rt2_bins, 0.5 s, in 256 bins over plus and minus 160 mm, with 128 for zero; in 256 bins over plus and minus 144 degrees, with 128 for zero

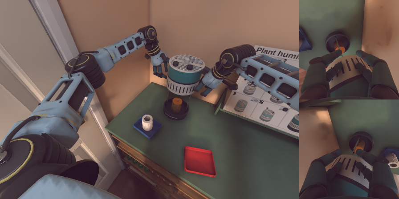R 635 73 1063, 36 30 -88, -93 11 -34, 32, tips 19 -24 131, 19 24 131, -19 25 132, -19 -26 131. L 659 275 1064, 27 -38 -88, 93 -13 34, 32, tips 18 24 131, 19 -24 131, -19 -25 131, -19 26 131. Base. Head 32 44. Camera 126 46 1415, 61 38 -70, 53 -85 0

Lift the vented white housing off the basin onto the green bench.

0 122 112 128 128 128 128 182 128 128 128 128 128 128 128 128 128 128 130 128 123 111 128 128 128 128 181 128 128 128 128 128 128 128 128 128 128 127 128 128 128 128 128 128
